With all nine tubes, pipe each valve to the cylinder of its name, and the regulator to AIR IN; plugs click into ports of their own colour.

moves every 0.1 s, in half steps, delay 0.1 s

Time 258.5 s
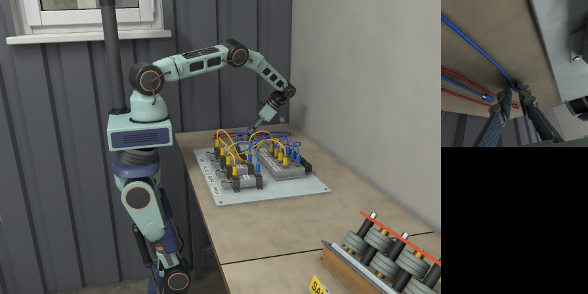C519 R529643698437577505492500400020e514544647

hold
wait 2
R500502500
R504492499
R512480498
R520470499
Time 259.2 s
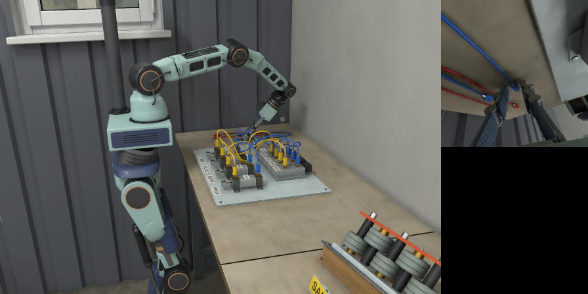C519 R529642698437577505492500400028e514544647

R522466500
R516472499
hold
hold
R500500500
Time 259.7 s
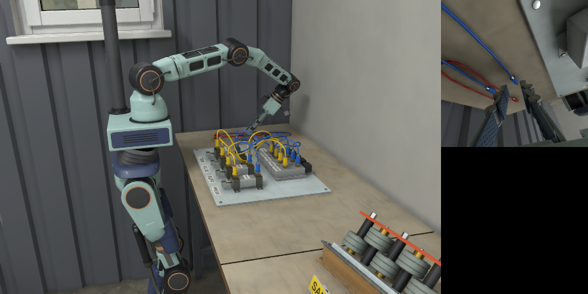C519 R533636697437577505492500400028e514543647

hold
R498502502500496498500
R491506503501488494500
R486510502499482492500
R482512501500478490500
R481518503499480492500
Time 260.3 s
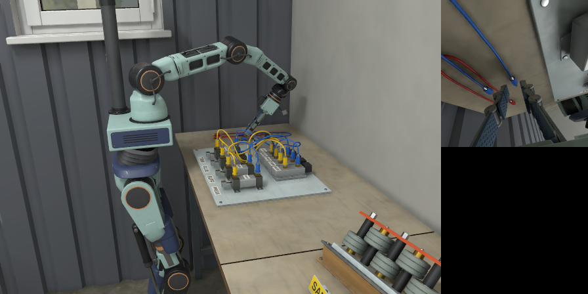C519 R531637698440580499501500400028e513541648

R484522501501486494500
R488522500
R492518499
R496514499
hold
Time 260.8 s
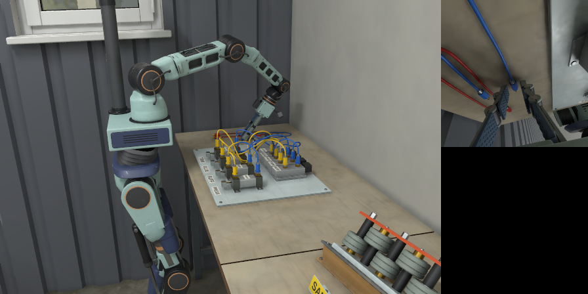C519 R528643698443582495510501400028e511540651

hold
R500500500498500500472
R500500500
R500500500500500500500
hold
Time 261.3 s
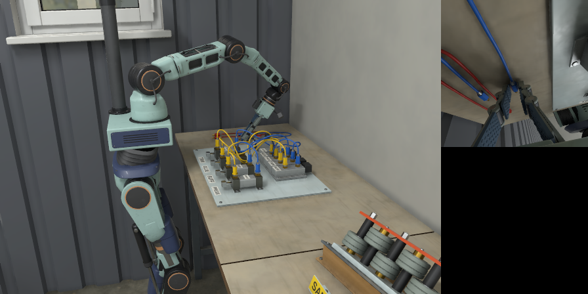C519 R528643698443582494510500400015e511541652

hold
hold
hold
hold
R498476500500502498500
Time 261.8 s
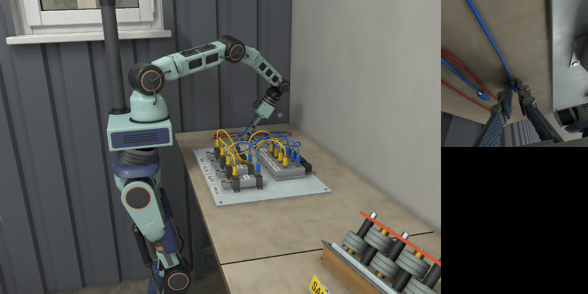C519 R528643698443582495510500400014e511540651

R498448502501506492500
R493416503501516480500
R485394504499526467500
R479378505497534457500
R472374508493536454500
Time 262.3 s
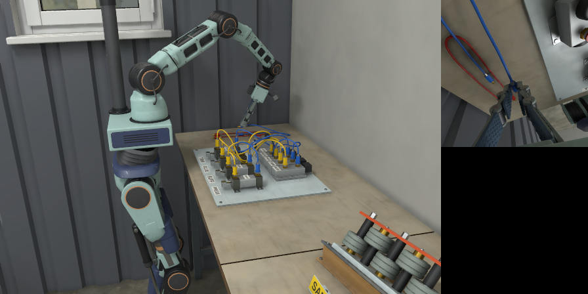C519 R526624699459591502495500400014e504517647

R472372510489538452500
R472374512487540453500
R473374514484540461500
R475372516483542467500
R479374517484544473500
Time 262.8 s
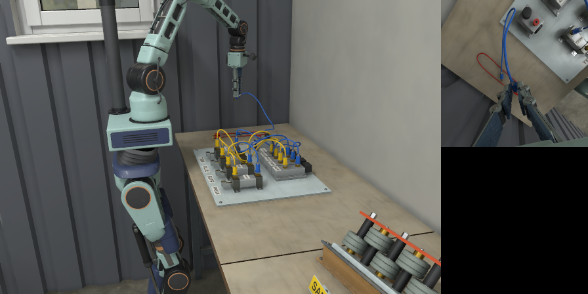C519 R518589701501600500459501409014e469483641

R479374517485544479500
R479374519484544483500
R479374519484544485500
R475390516482544485500
R470418509480544487500
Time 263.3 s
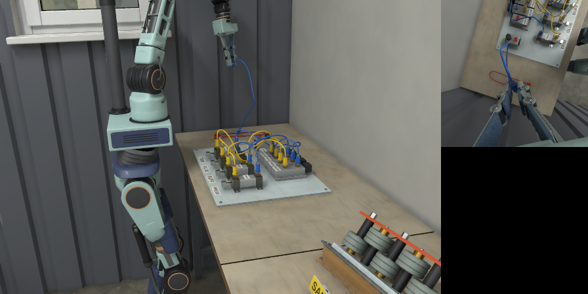C519 R512555706516597484426501433014e455479642

R454480495478546488500
R443538479478546488500
R444568457475544490500
R459570439475544492500
R491552416477542494500
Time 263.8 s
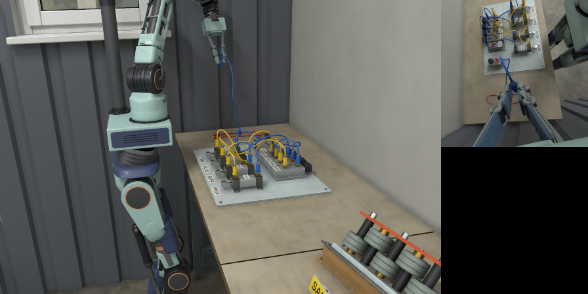C519 R499558700515590459405501468014e452482650

R519534396474540496500e523504498
R532522386474538500500
R537522384472538500500
R537522384471538502500
R539522385473538502500
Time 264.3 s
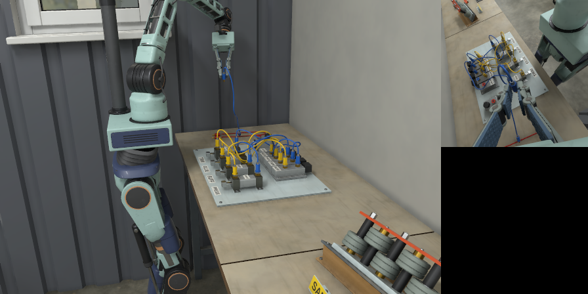C519 R505567672497577436400501505014e457483650

R541522383473538504500
R541524383473536506500
R538536389477532506500
R534550398483524505500
R527576419491512503500
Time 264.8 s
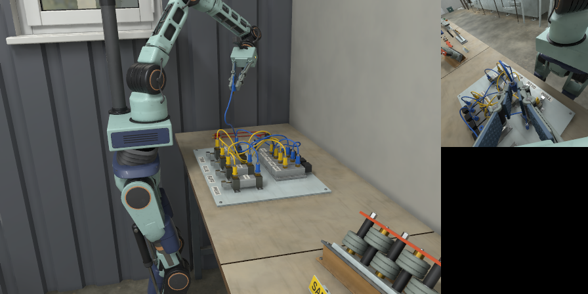C519 R516575641470560426407501538014e470490652

R520600438496504501500
R514616448
R514620452
R513616457
R510610463e545552511
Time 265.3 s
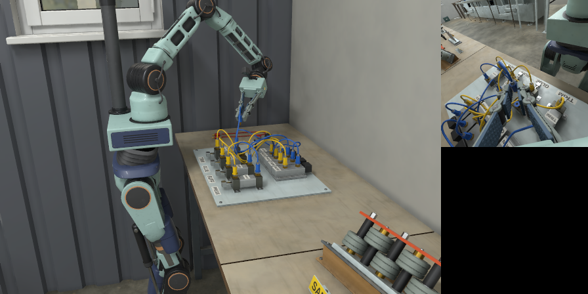C519 R521603625466556424409500541014e484502657

R506586477
R504560486
R501530496
R500510500
hold
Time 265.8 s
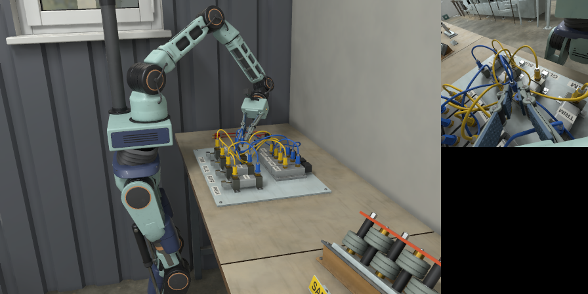C519 R522621620467557425409501541014e492513660

hold
R502510502
R502520502498500498500
R502522502
R500516502
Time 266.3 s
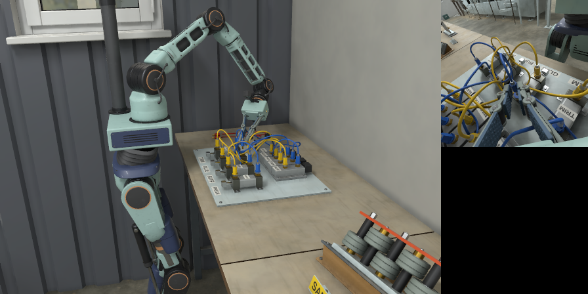C519 R522623620467557424409502541014e492514660

R500514500500500500500
R500516500
R500516500
R500520500
R500526500504500499500
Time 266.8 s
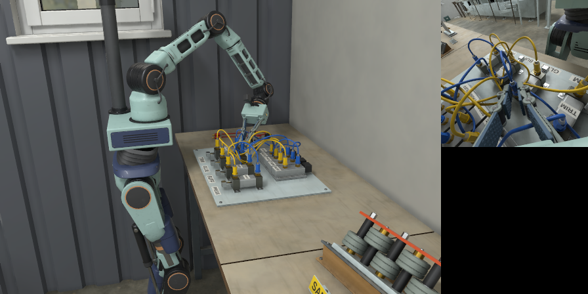C519 R522626620467556424409502541014e494518662

R500528500509500497500
R500532500
R500538500511500496500
hold
R502528502509498497500
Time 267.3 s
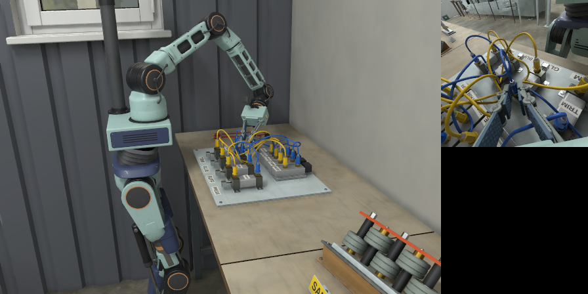C519 R522628620467557425409502541014e494519662

R502518502506498499500
R502508502504498499500
R502502502502498500500
R502496502500500500500
hold
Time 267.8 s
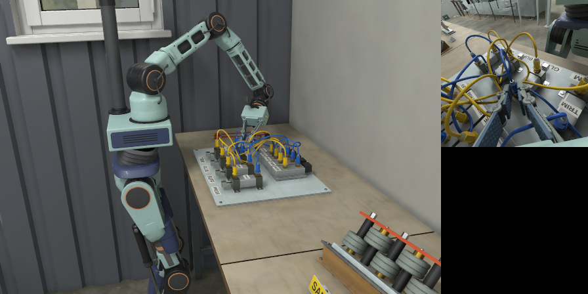C519 R522628620467557424409502541014e494519662

hold
R502498502500500500515
R502500502
hold
R500498502
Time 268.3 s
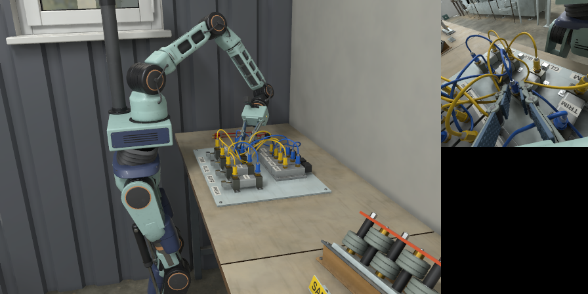C519 R523628621467557425409502541026e494519662

R505486517
R515470535502498500500
R520454550504496499500
R520440554507496497500e479464493
R510416550513492494500e463432478
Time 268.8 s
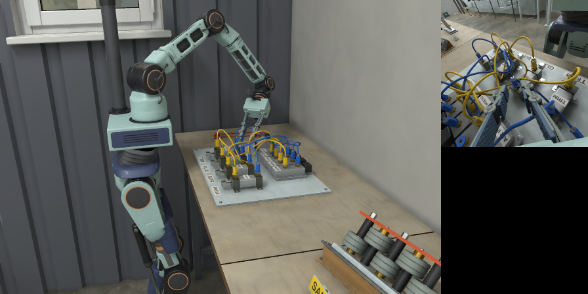C519 R526621628469559425408501540029e492516662

R498396540517488493500
R489382533522486491500
R487380532523486494500
R486394536525486494500
R483422544525484494500
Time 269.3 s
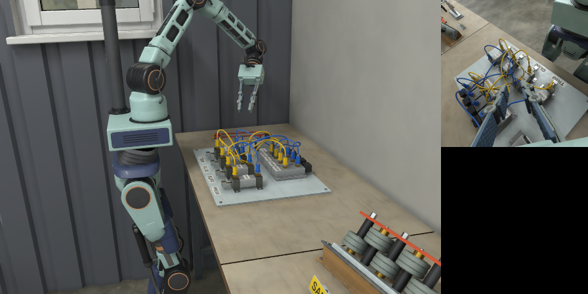C519 R524591639482574435404502529029e476492652

R479478557527484496500
R474532573527484496500
R473570581529484497500
R471580582529484497500
R474574571527486498500
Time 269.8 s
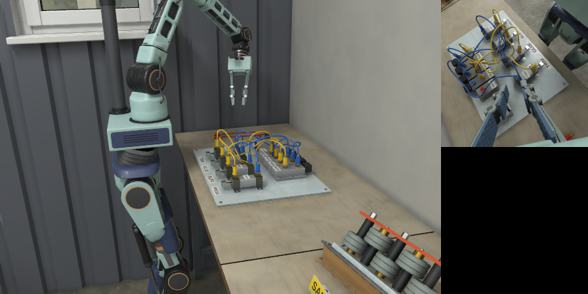C519 R518594657494589455401501514029e465483644

R481560556520490499500
R489534531512494500500
R496510510506498499500
hold
hold
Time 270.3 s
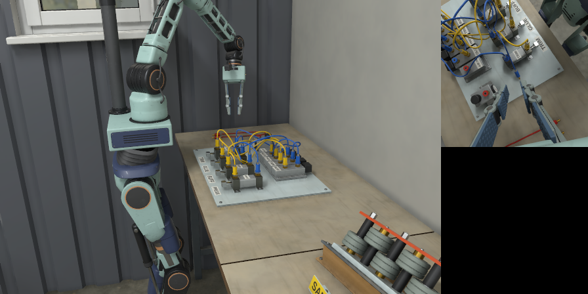C519 R514605667498594466400500507029e465484646

hold
hold
R497494483512496500500
R493490467526490500500
R490494450540486500500
R487512443546484501500
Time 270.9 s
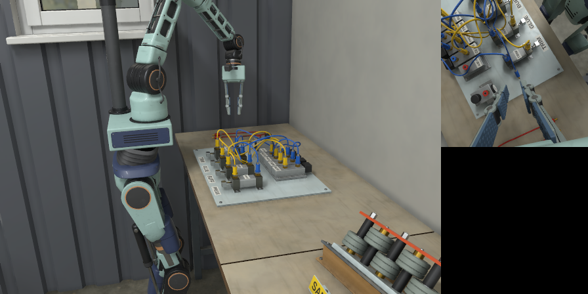C519 R513604663499597475400500504029e462479639

R490536450548484502500
R492554460544486501500
R498556475530490501500
R500548488516492501500
R500528498508496501500
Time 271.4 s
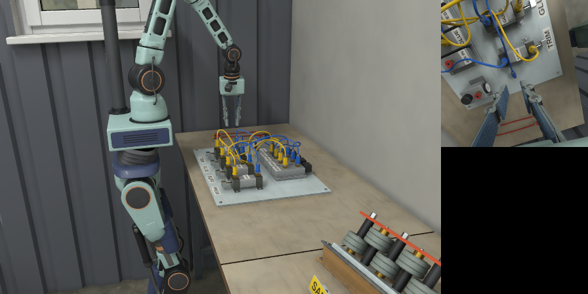C519 R511613651499599513400500491029e463475621

hold
hold
hold
R499518504500498500504
R499538506
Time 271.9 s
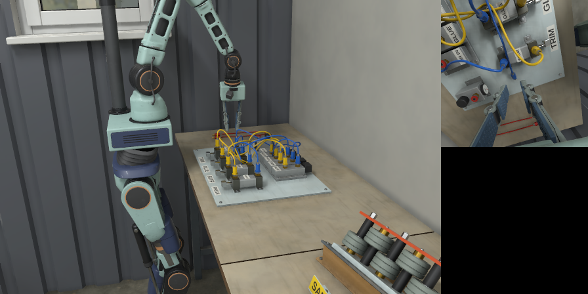C519 R511617651498599517401500489029e467476621

R499554508502500500500
R498560510
R499554508
R499542508
R499524506
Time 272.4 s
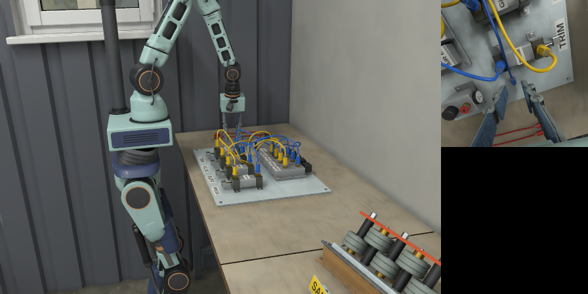C519 R511630653497598518401499488033e479482624

hold
hold
hold
R500508500502500500496
R500516502
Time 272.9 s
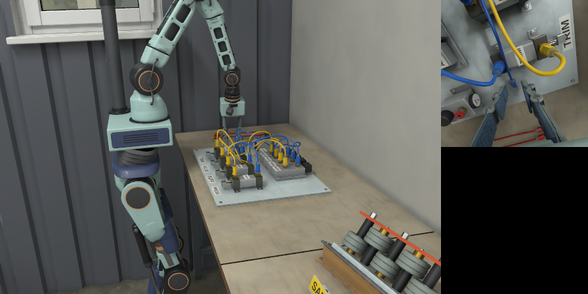C519 R511633654498598518401500488033e482484625

R502520502
R501518504
R500512502500500498500
hold
hold
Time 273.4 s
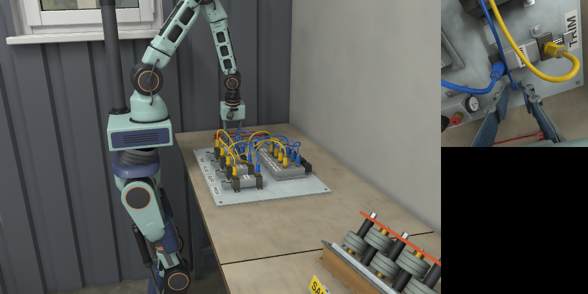C519 R511638655498598519401500488029e486487625

R500500500500500500472
hold
hold
hold
hold
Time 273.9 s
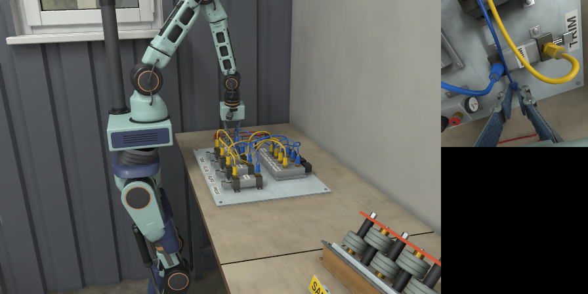C519 R511638654498598519401500488013e486487624

hold
hold
hold
R502476500498502500500
R506448501494502499500
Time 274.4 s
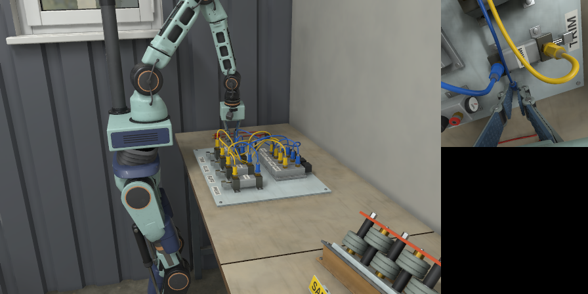C519 R511638654498598519401500488012e486487624

R512420504486506500500e415458527
R519402505478510499500
R527386506472514498500
R531378507468516499500
R538376506464518500500
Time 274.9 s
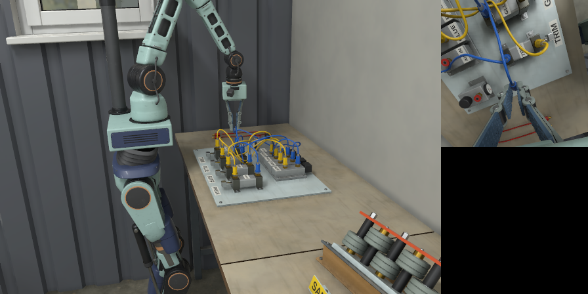C519 R515616656500600505400501496012e465477630

R546376505462520500500
R564394504459520502500
R587422504457522503500
R601474504457522505500
R603522502458522508500
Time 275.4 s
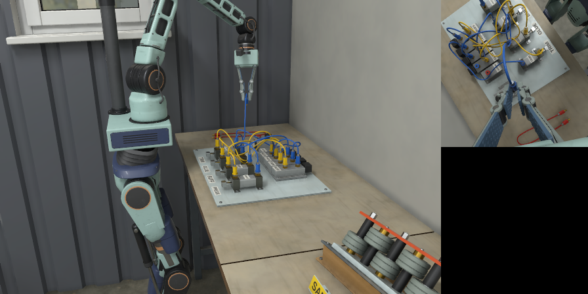C519 R529586657497596471401501514012e463480639

R589570500460520508500
R571604501462518508500
R556620503467516507500
R550622502470516507500
R538606490479512507500
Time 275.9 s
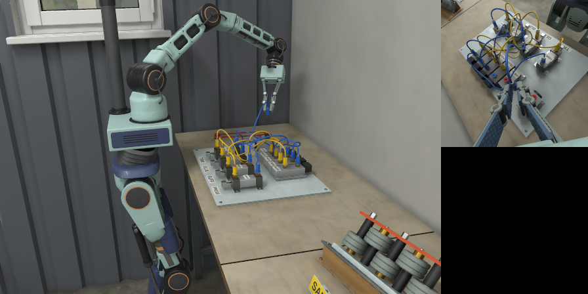C519 R551604658482579442405502532012e491516663

R524582476487506504500
R517548458496502501500
R515520444
R515506433
R513500433500500500500
